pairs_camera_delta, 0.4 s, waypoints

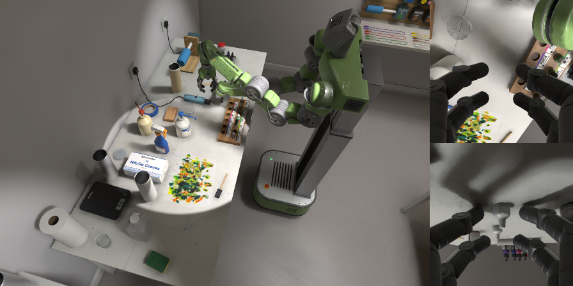R 76 -378 1858, 13 -20 97, -98 -17 10, 37, tips 18 -25 146, 18 27 146, -18 21 146, -18 -21 146. L -41 -310 1497, 0 57 82, 99 -11 7, 28, tips 18 22 147, 18 -22 147, -18 -22 146, -18 22 146. Base. Camera 1328, 1 -58 -82

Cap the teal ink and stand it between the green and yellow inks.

R: position x=-2 y=+0 z=-23 rotation rx=-5.2 ry=-1.3 rz=+3.6 grip=-15 thumb thumb_x=+0 thumb_y=+1 thumb_z=+1 index index_x=+0 index_y=-3 index_z=+0 middle middle_x=+0 middle_y=+1 middle_z=+0 ring ring_x=+0 ring_y=-1 ring_z=+0 | L: position x=+0 y=+0 z=+0 rotation rx=+0.0 ry=+0.0 rz=+0.0 grip=-1 thumb thumb_x=+0 thumb_y=+0 thumb_z=+0 index index_x=+0 index_y=+0 index_z=+0 middle middle_x=+0 middle_y=+1 middle_z=+0 ring ring_x=+0 ring_y=+0 ring_z=+0 | base forward=+0 left=+0 turn_left=+0.0
